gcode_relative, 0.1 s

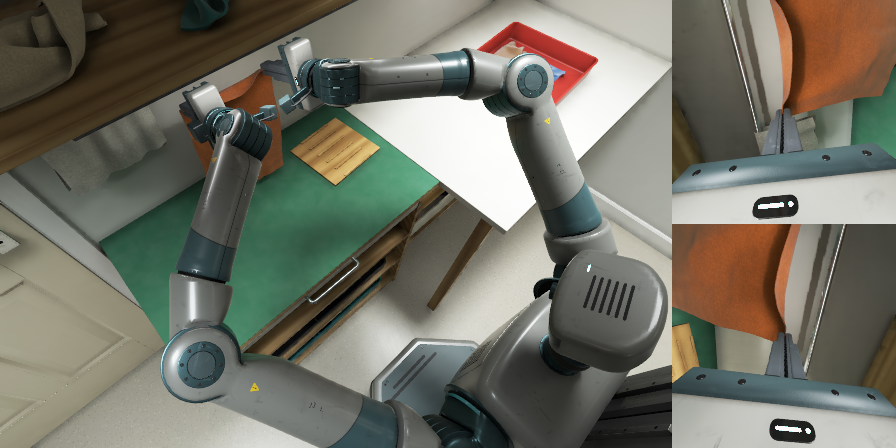R 854 -13 367, 93 0 -38, 38 0 93, 2. L 857 190 367, 92 0 -38, -38 0 -92, 2. Base. Camera 202 372 903, 39 -35 -85, -67 -74 0

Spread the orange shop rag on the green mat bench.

T1 G91 G1 X7.8 Y-0.5 Z0.4 A0.2 B0.8 C0.0 S0.0
T2 G91 G1 X7.0 Y0.1 Z0.0 A-0.1 B0.3 C0.0 S0.0
